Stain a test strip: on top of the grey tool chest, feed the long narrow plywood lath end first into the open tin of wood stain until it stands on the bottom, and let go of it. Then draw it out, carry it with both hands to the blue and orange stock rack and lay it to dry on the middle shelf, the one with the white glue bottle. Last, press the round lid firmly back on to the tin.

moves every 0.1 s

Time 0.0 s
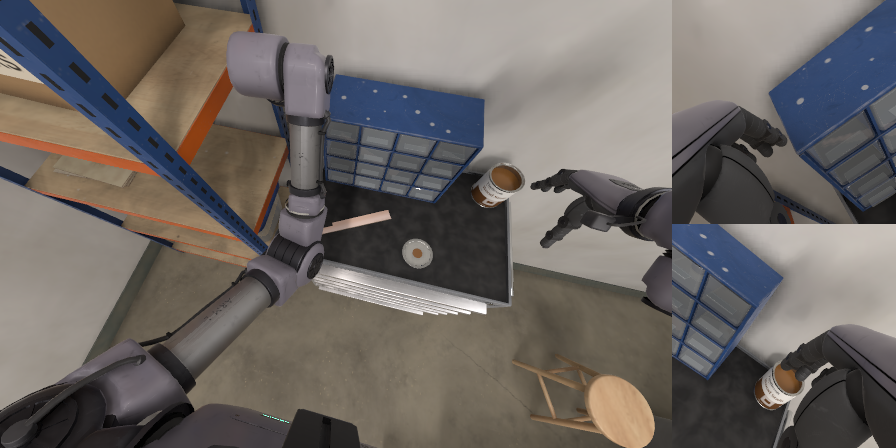C568 R594601295500600500525500597096t515488623i526605624m505606625r484606622l460602603e611513201 L482604354500600500476500403096t515512623i526395624m505394625r484394622l460398603e477615279

hold
Lm500502500
Lm500519499r501511501l500502501
Lm500544485r504542494l505524507
Li500501500m500555462r505563467l511553495
Lm500542456r504551447l512561467
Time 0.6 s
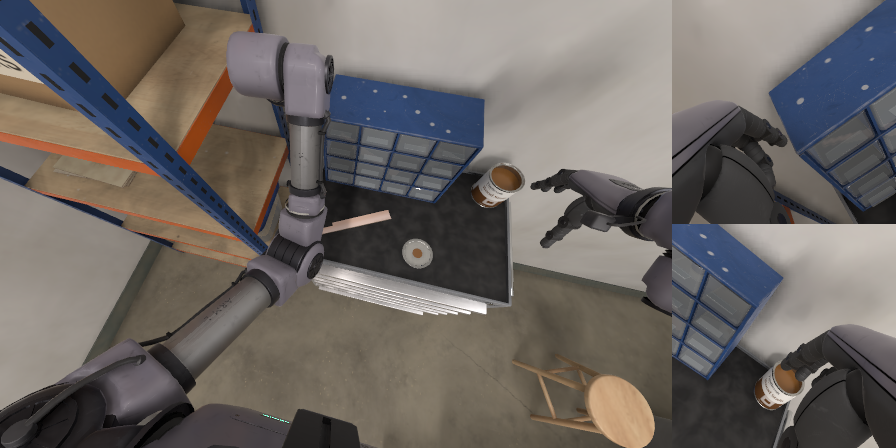C568 R594601295500600500525500597096t515488623i526605624m505606625r484606622l460602603e611513201 L482604354500600500476500403076t515512623i526396625m505447600r489449603l469439606e477615279

Lm500518468r501523457l507539453
Lr500504479l502511465
Lm500501494r500501493l499498485
Lm500500496r500500495l500499494
B499498502
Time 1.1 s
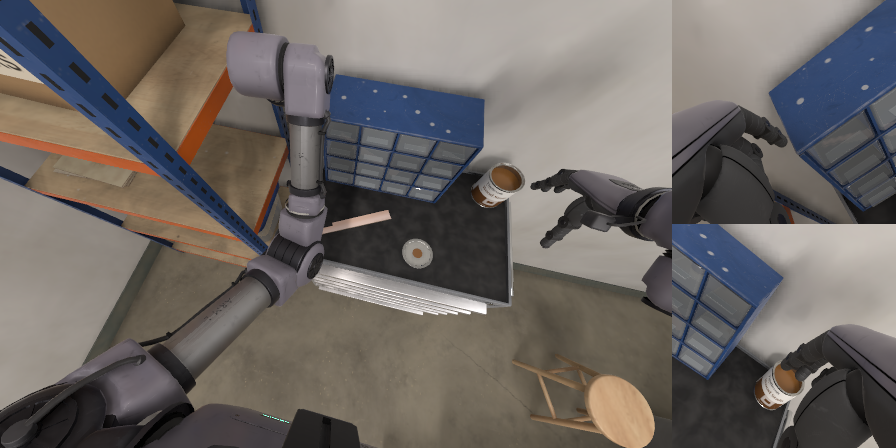C568 R594601295500600500525500597096t515488623i526605624m505606625r484606622l460602603e611513201 L482604354500600500476500403071t515512623i526396624m505456575r489461567l473462561e477615279

Lr500499498 B498492506
B497484511
B495476517
B493469524
B492463529
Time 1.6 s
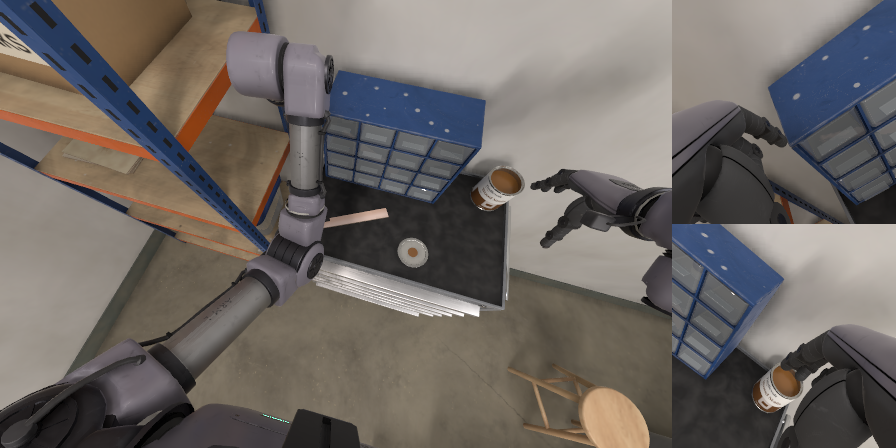C568 R594601295500600500525500597096t515488623i526605624m505606625r484606622l460602603e609513201 L482604354500600500475500403071t515512623i526396624m505456575r489460566l473463560e476615280

B491455534
B490450537
B489445541
B488440545
B487436548
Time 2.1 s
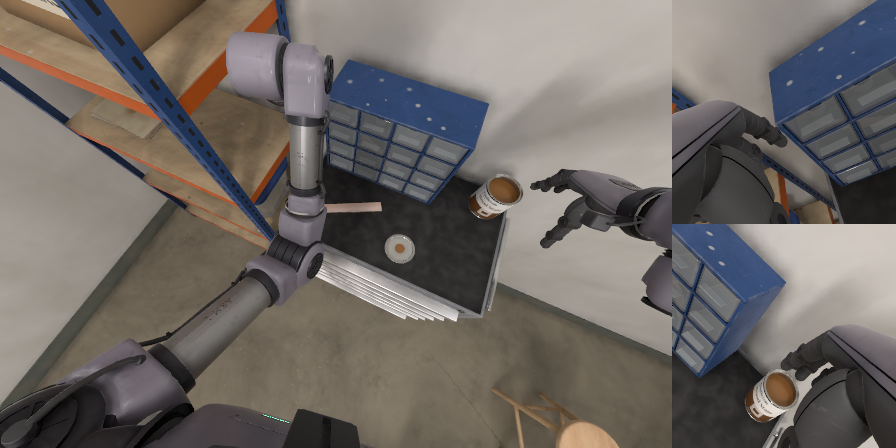C568 R594601295500600500525500597096t515488623i526605624m505606625r484606622l460602603e608513201 L482604354500600500475500403071t515512623i526396624m505456575r489460566l473463560e475615281

B487435549
B487433551
B487430553
B487432552
B488433551
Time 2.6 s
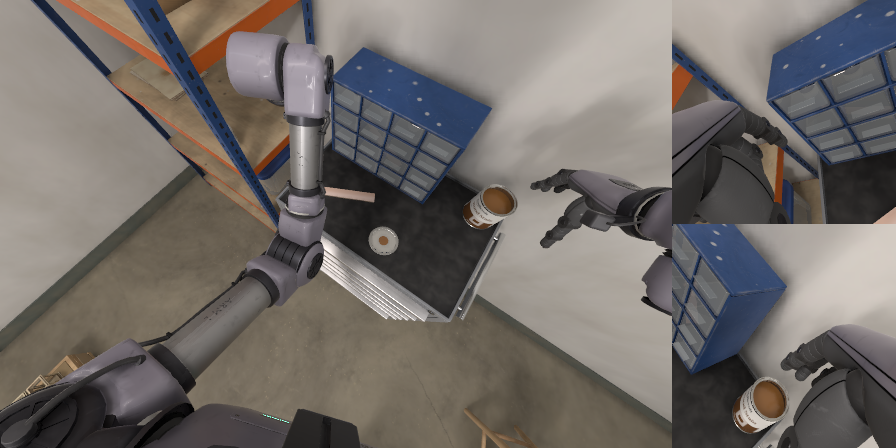C568 R594601295500600500525500597096t515488623i526605624m505606625r484606622l460602603e607513201 L482604354500600500475500403071t515512623i526396624m505456575r489460566l473463560e475615281

B488434550
B488436548
B488441545
B489445542
B489448539
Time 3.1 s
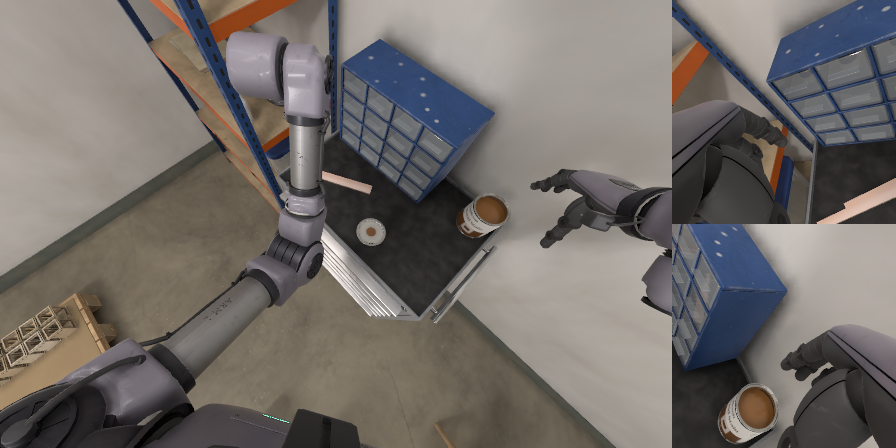C568 R594601295500600500525500597096t515488623i526605624m505606625r484606622l460602603e608513201 L482604354500600500475500403071t515512623i526396624m505456575r489460566l473463560e475615280

B491455533
B492461529
B493468524
B494476519
B496484513
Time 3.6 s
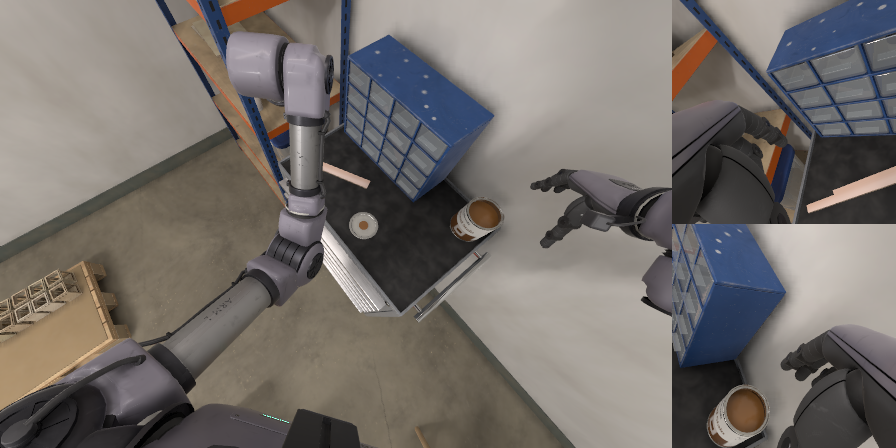C568 R594601295500600500525500597096t515488623i526605624m505606625r484606622l460602603e610513201 L482604354500600500476500403071t515512623i526396624m505456575r489460566l473463560e476615279

B498491507
hold
hold
hold
R500505500e500505500 L500505500e500505500
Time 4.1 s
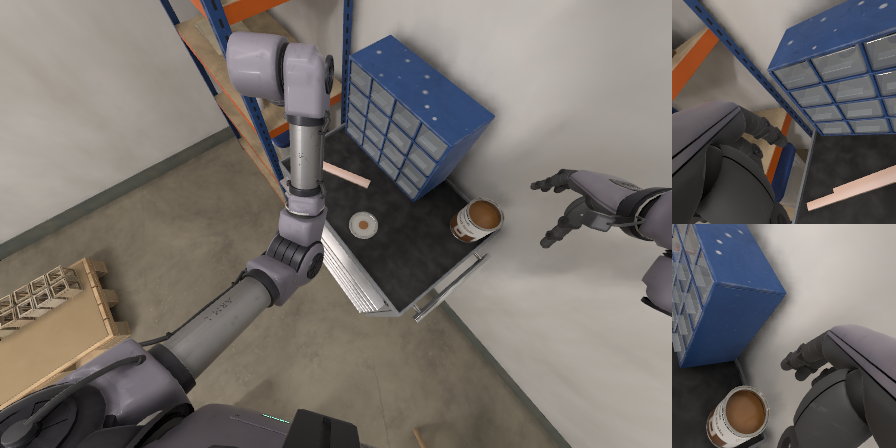C568 R594601295500600500525500597096t515488623i526605624m505606625r484606622l460602603e611513201 L482604354500600500476500403071t515512623i526396624m505456575r489460566l473463560e477615279

R500513500e500513500 L500513500e500513500
R500520500e500520500 L500520500e500520500
R500522500e500522500 L500522500e500522500
R500521500e500521500 L500521500e500521500
R500515500e499516499 L500516500e500516501
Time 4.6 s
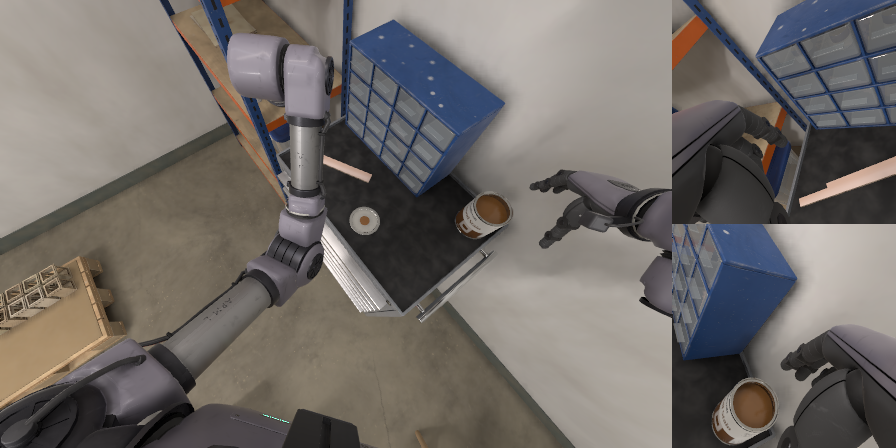C568 R594602295500600500525500597096t515488623i526605624m505606625r484606622l460602603e611514201 L482604354500600500476500403071t515512623i526396624m505456575r489460566l473463560e477616279

R500507500 L500507500
hold
hold
hold
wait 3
R499500502501499501500
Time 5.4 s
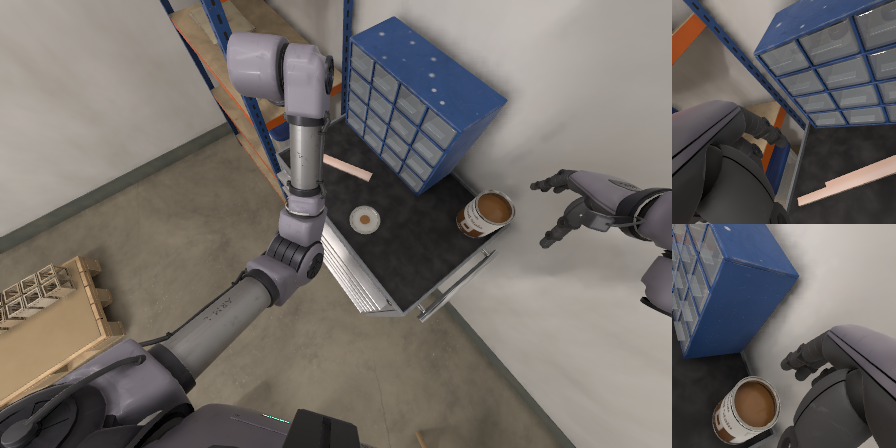C568 R594601295500600500525500597096t515488623i526605624m505606625r484606622l460602603e611514201 L482604354500600500476500403071t515512623i526396624m505456575r489460566l473463560e477615279

R498500504503497503500
R497500506505495504500
R497500507507494505500
R496500508509493505500
R495500509511491506500
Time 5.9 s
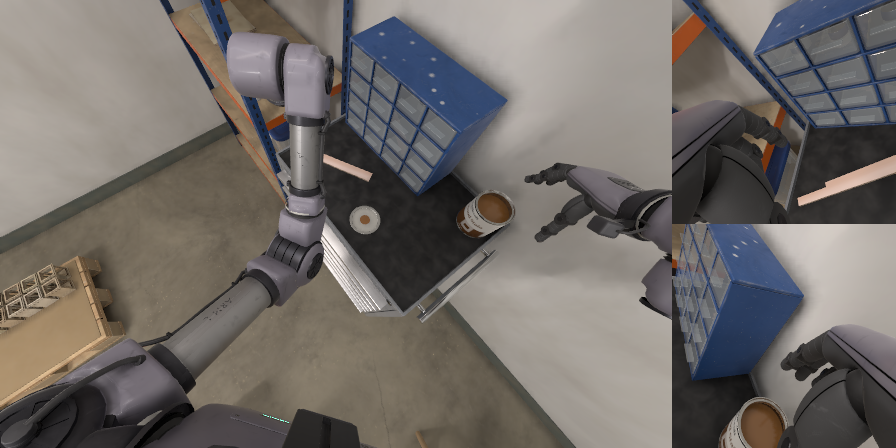C568 R592601299492599510515491598096t515488623i526605624m505606625r484606622l460602603e617522198 L482604354500600500475500403071t515512623i526396624m505456575r489460566l473463560e477615279

R495500508512490507500
R497500507513490507500
R497501505515490507500
R497502502516490507500
R497503500517489506500
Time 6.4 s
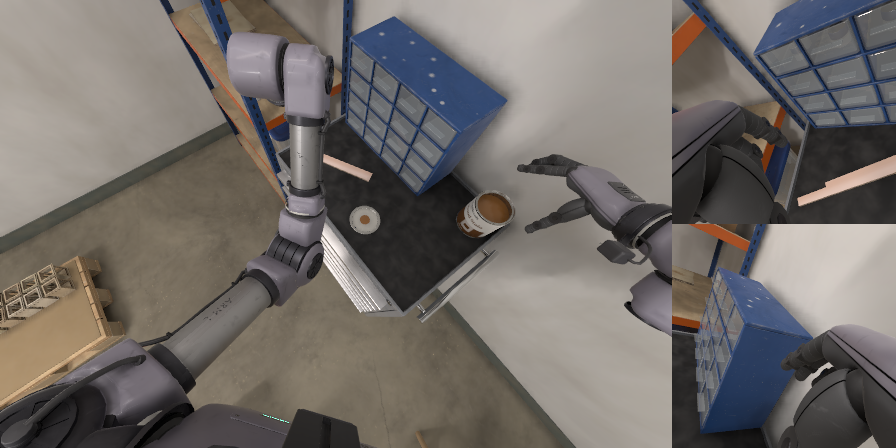C568 R590601303478593530501469595096t515488623i526605624m505606625r484606622l460602603e626546189 L482604354500600500475500403071t515512623i526396624m505456575r489460566l473463560e477615279

R497505497517490505500
R498508493517491504500
R497510490517491503500
R495514488517492502500
R495517486516493501500
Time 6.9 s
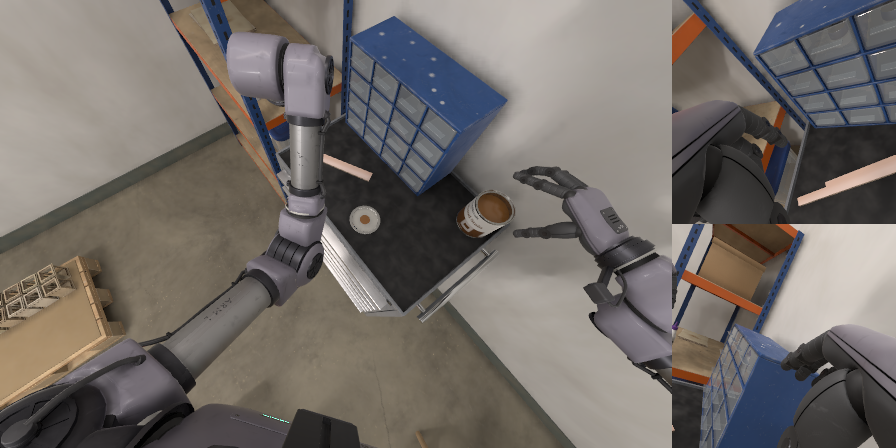C568 R587605300464575555486438577096t515488623i526605624m505606625r484606622l460602603e626578177 L482604354500600500475500403071t515512623i526396624m505456575r489460566l473463560e477615279

R492520484515494500500
R490522483513495499500e477556481
R488524483512495499500e472553482
R485526483510495498500e471547484
R484525484509496498500
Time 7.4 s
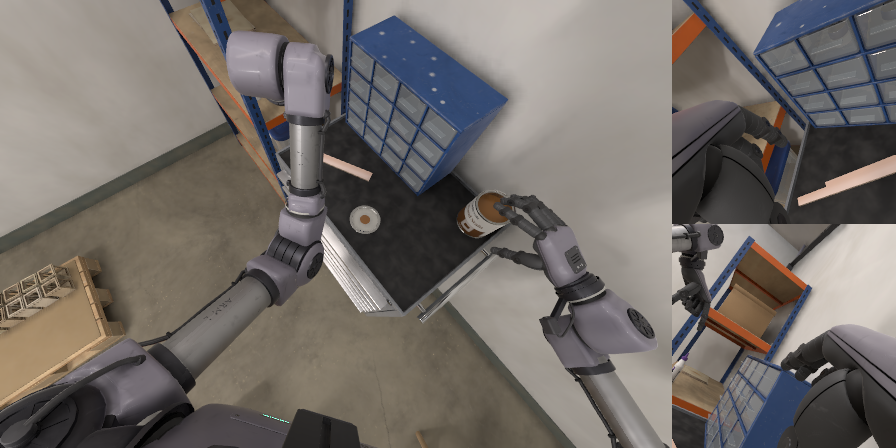C568 R581617291459561568478421557096t515488623i526605624m505606625r484606622l460602603e613608166 L482604354500600500476500403071t515512623i526396624m505456575r489460566l473463560e477615279

R483524485508497498500
R482523486506497498500
R483521488505497497500
R484519490504497498500
R485516492503498498500
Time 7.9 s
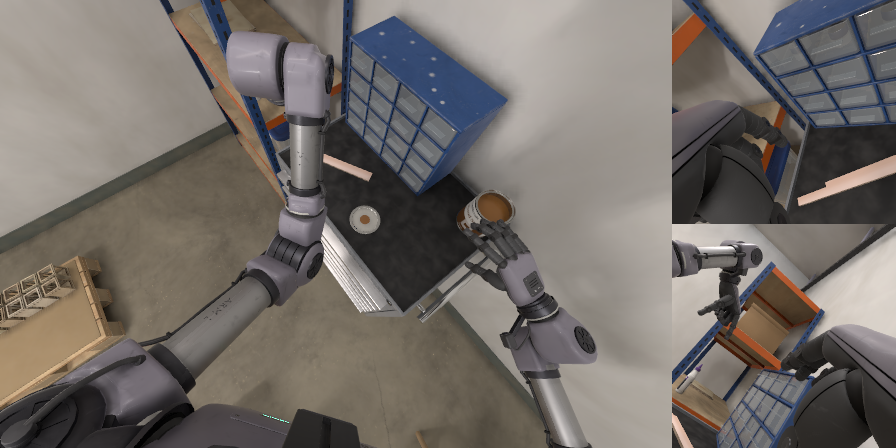C568 R571629284458554573471416545096t515488623i526605624m505606625r484606622l460602603e596625161 L482604354500600500476500403071t515512623i526396624m505456575r489460566l473463560e477615279

R488512494502498499500
R491509495501498499500
R495505497501499499500
R498502499
hold
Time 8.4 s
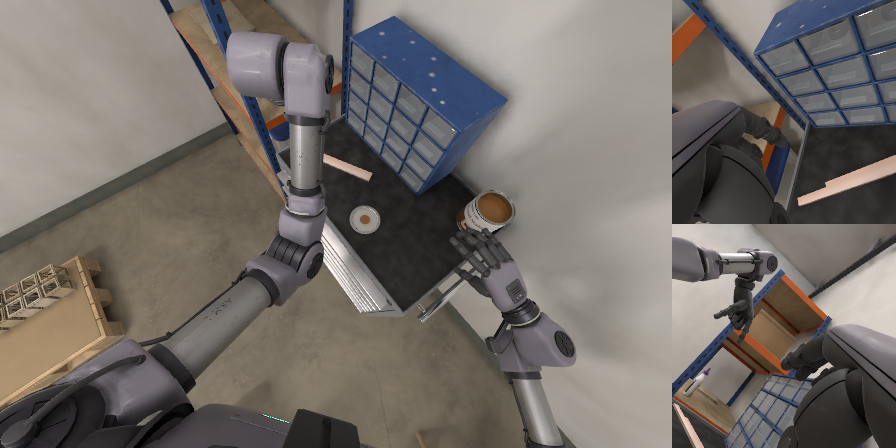C568 R567633282458552574469415542096t515488623i526605624m505606625r484606622l460602603e590629159 L482604354500600500476500403071t515512623i526396624m505456575r489460566l473463560e477615279

hold
hold
hold
R498499503t500502501i500498501m500498500r500498500l500498501 L500503505502501500500t500498501i499507501
R495499506501499500500t500505501i499495501m500494500r501494500l501496502 L500506512505501499500t500494501i499510501
R491498511501498500500t500509501i499491501m500491500r501491500l501494503 L500510522509502498500t500491501i499512501
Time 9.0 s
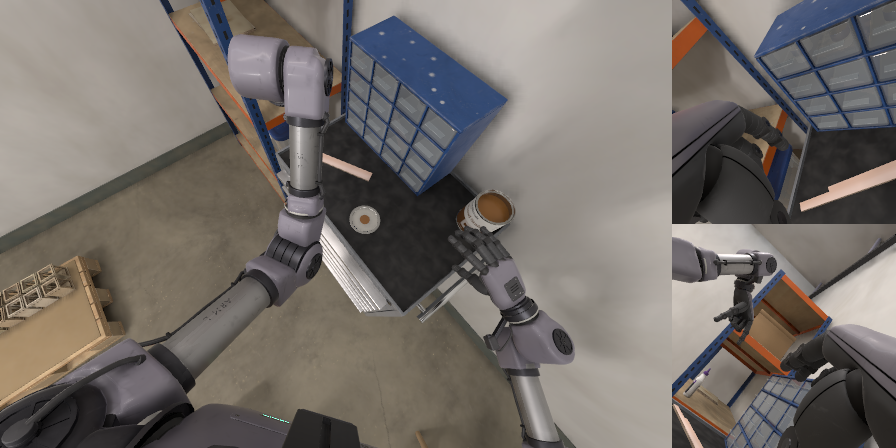C568 R566633284457552574468415542096t515490624i526603625m505604625r484604622l461600604e589631161 L482605357501600504475504403066t515511623i525402625m505456575r489460566l473463560e476616279

R488497515502497500500t500510501i499490500m500489500r501490500l501494503 L500514530512503497500t500489501i499510498
R484497520502496500500t500511500i499490500m500489500r501490500l501494503 L499516535514504496500t500489501i499510493
R480497523501496500500t500511500i499490500m500489500r501489500l501493503 L498518536516504495500i499510488
R478498525500496500500t500511500i499490500m500489500r501489500l502492502 L498517533516503494500t500496496i500510486
R478498525499495500500t500511500i499489500m500489500r501489500l502491502 L497517530516502493500t500494492i500504493
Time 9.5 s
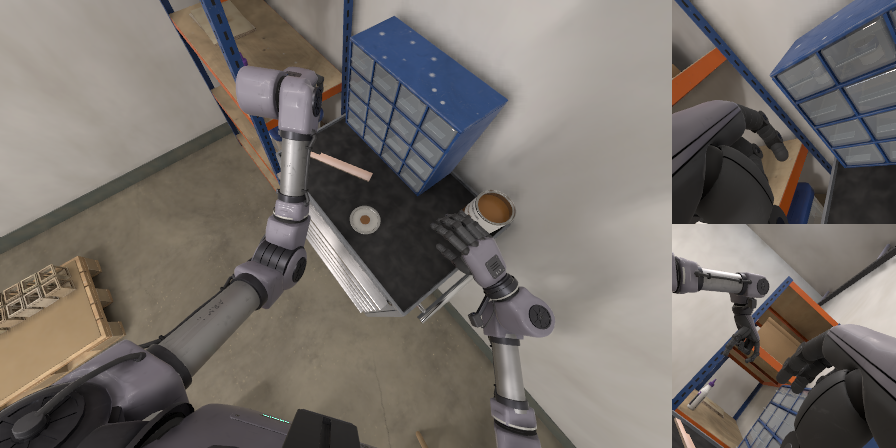C568 R556631295453550572466414537065t515507624i524586626m505587625r486587622l463589609e578643177 L482613375509596528470529409043t515496624i524420614m505456575r489460566l473463560e466624277

R478497526498495500500t500511500i499489500m500489500r501489500l502490500 L495517529516502493500t500492488i500503496
R477497526498496499500t500510500i499489500m500489500r501489500l502490500 L493516526516502492500t500490486
R477497525497496499500t500508500i500495500m500495500r500495500l502490500 L491515522516501492500t500493497i500504498m500500499
R477496525496496500500t500502500i500496500m500496500r500496500l501496500 L489515520515500492500t500490502i499511496m500500497r500500498l500500498
R477495525496496500500t500499500i500499500m500499500l501497500 L486514518515499491500t500500497i500499500m500501500r500500499l500499500
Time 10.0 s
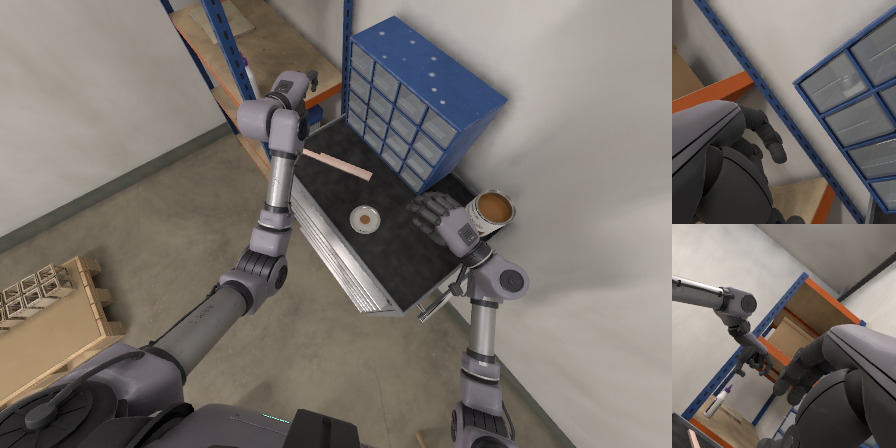C568 R544630309447554566462416539039t515520625i523574626m505574625r487574622l466574610e567649197 L479621390523582553474557422027t515483614i523427609m505456573r489460566l473463559e455632274

R478495523496496500500t500505499i500495499m500497499 L483513515515498491500t500497497i500502500m500501500l500500499
R480496520496497499500t500501500i500499500m500499500 L481513511514498491500t500503495i501494502m500500502r500500501l500500501
R484496516496498499500t500504500i500498500m500499500 L482510508512498492500
R489497511497499500500t500499500i500502500m500501500 L485508505509498494500
R494498506499499500500 L491504503506498497500
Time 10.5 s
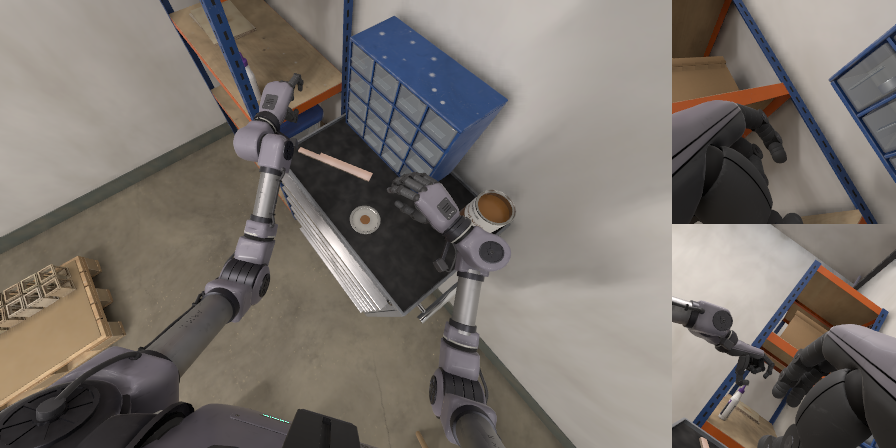C568 R534628319444559559460419543034t515522624i523571625m505572625r487573622l466573609e559649211 L470626396531564571486577437028t515484609i524424610m505456575r489460566l473463560e445637270

R497499503 L496502501
R499499501500500500500
R500500500
hold
hold
L500500500
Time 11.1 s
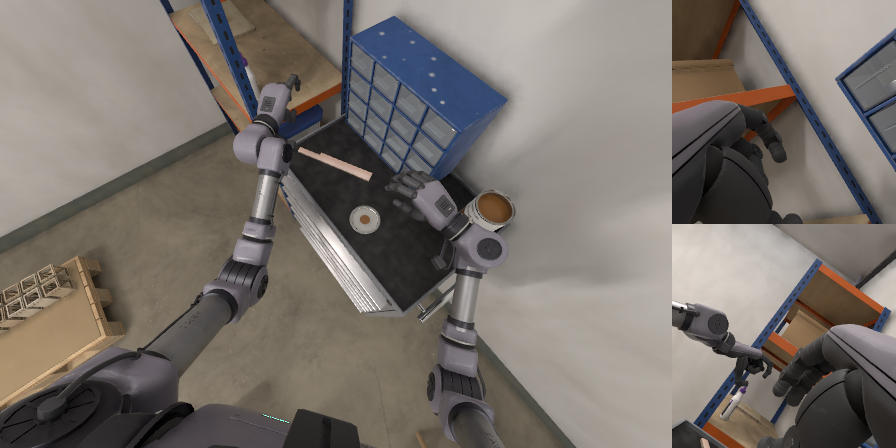C568 R533628319444559558459419543037t515521624i523572625m505573625r487573622l466573609e558649212 L469627397531562572488578439029t515484609i524424610m505456575r489460566l473462560e444637270

L502502499499500500500
L505504497497500501500
L510508494493501503500
L516513491490501505500
L521517489487500506500
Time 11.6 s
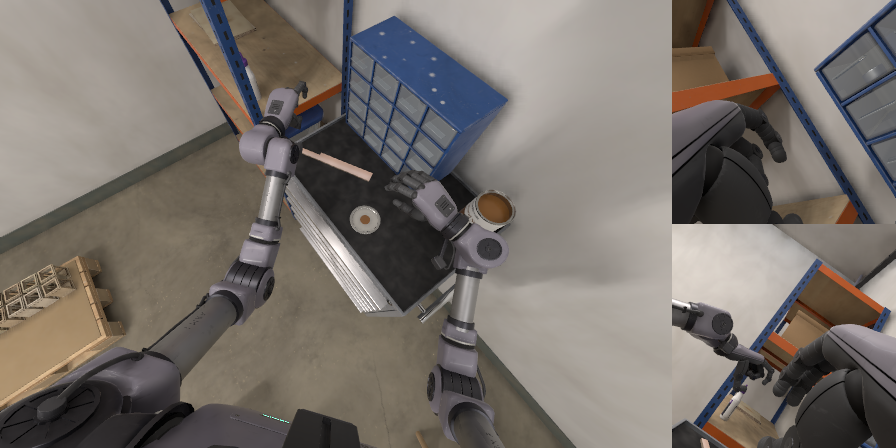C568 R533628319444559558459419543037t515521624i523572625m505573625r487573622l466573609e558649212 L474632393528571564483570430029t515484609i524424610m505456575r489460566l473462560e448637269

L525521487484500506500
L526521486483500507500
L526521486483501507500
L526521486483501507500
L526522486483500508500
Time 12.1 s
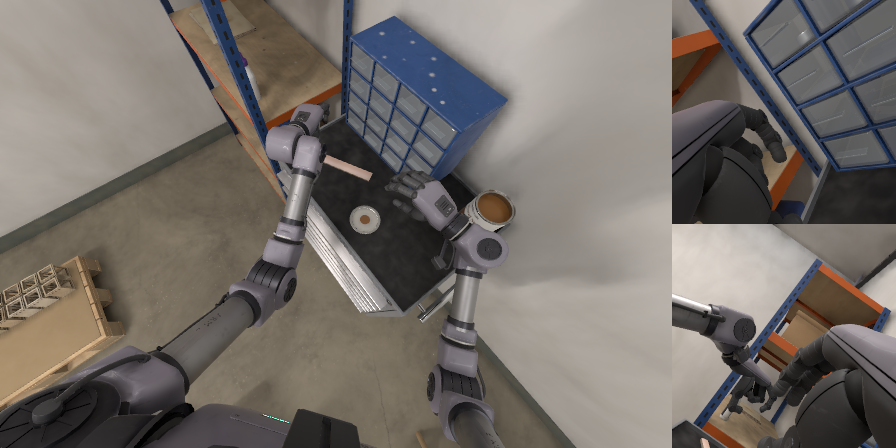C568 R533628319444559558459419543037t515521624i523572625m505573625r487573622l466573609e558649212 L488644384517591538475542413029t515484609i524424610m505456575r489460566l473462560e461634268

L526521487484500508500
L526522487484501507500
L526522487484501507500
L525523487484500507500
L522524488486500506500
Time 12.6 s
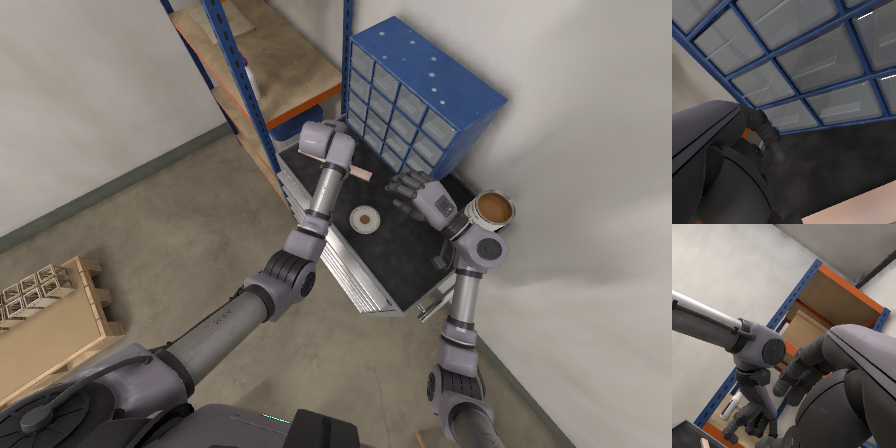C568 R533628319444559559459419543037t515521624i523572625m505573625r487573622l466573609e558649212 L501657376504599510471511405029t515484609i524424610m505456575r489460566l473462560e472626271

L518526491488501505500
L511523494492500503500
L505517497497500502500
L502511499
L501505499500500500500
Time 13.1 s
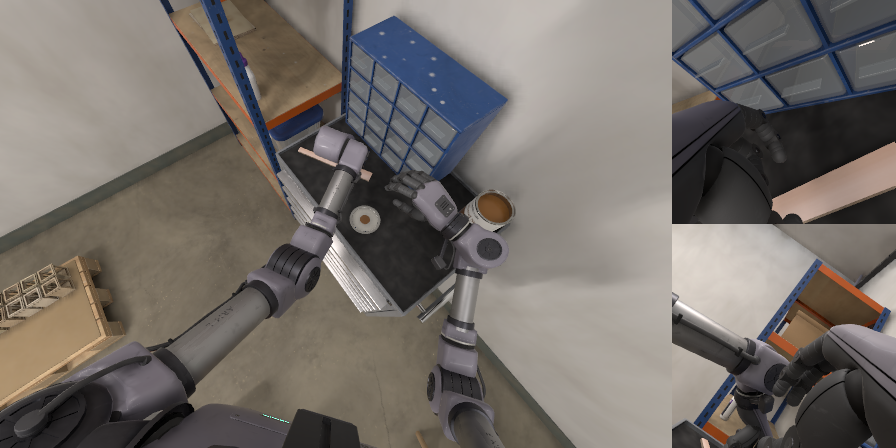C568 R533628319444559558459419543037t515521624i523572625m505573625r487573622l466573609e558649212 L505667373500600500470500404029t515484609i524424610m505456575r489460566l473462560e475623273

L500501500
hold
hold
L500505501
L500512501
L500517501
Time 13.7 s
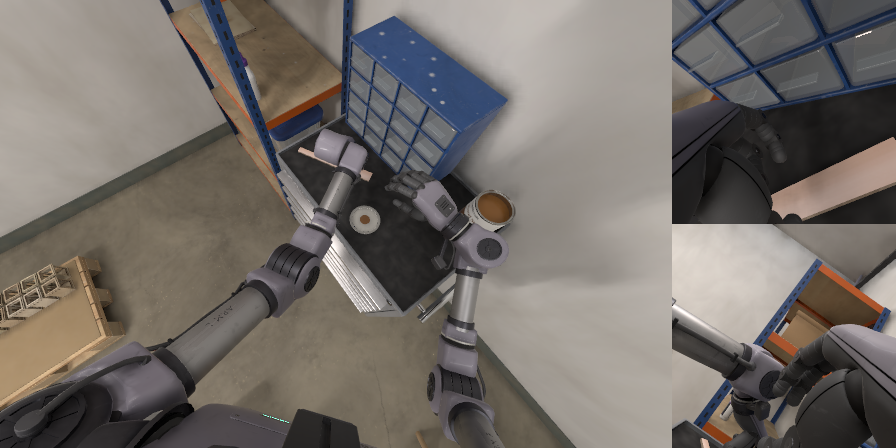C568 R533628319444559558459419543037t515521624i523572625m505573625r487573622l466573609e558649212 L505670374500600500471500404029t515484609i524424610m505456575r489460566l473462560e474623273

L500520501
L499516501
L499512500
L500508500
L500506500
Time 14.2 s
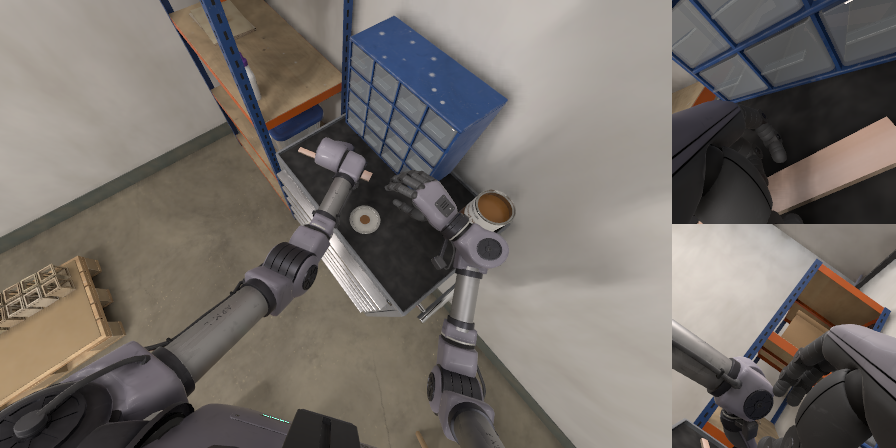C568 R533628319444559558459419543037t515521624i523572625m505573625r487573622l466573609e558649212 L505677374500600500471500404029t515484609i524424610m505456575r489460566l473462560e473623274

hold
hold
L500501499
hold
hold
L500503500
L500504500
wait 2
Lt500495500i500503500
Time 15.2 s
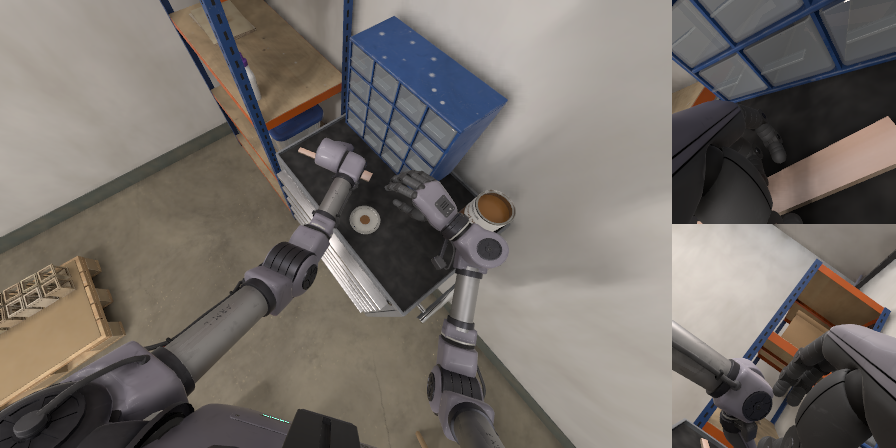C568 R533628320444559558459419543037t515521624i523572625m505573625r487573622l466573609e558649212 L505678374500600500471501404028t515484608i524424609m505456575r489460566l473462560e473623274

Lt500493500i500504500
hold
Li500504501
Li500504501
Li500504501
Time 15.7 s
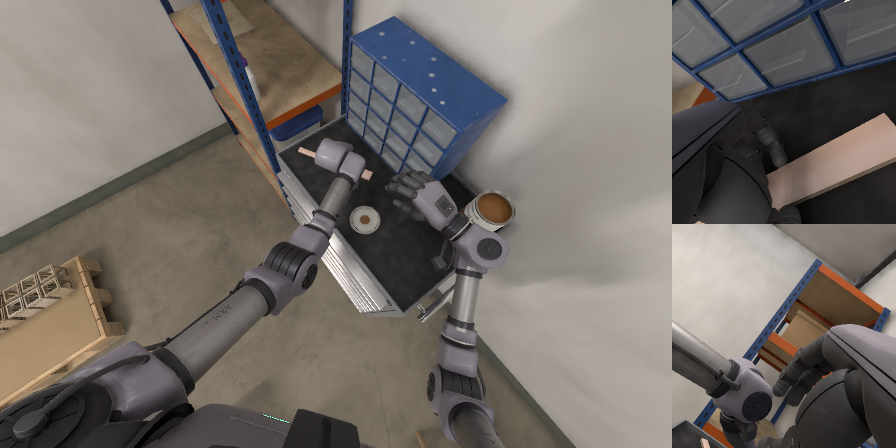C568 R533628320444559558459419543037t515521624i523572625m505573625r487573622l466573609e558649212 L505678374500600501471501404019t516477608i523430609m505456575r489460566l473462560e473623274

Lt500498501i500504501
Lt500497500i500502500
Lt500499500m500500499
Lt501496499i500505498m500500497r500500497l500500498
Lt501494498i500508497
Lm500500497r500500497l500500497
Lt500493499i499508498m500500497r500500497
Lm500500497l500500498
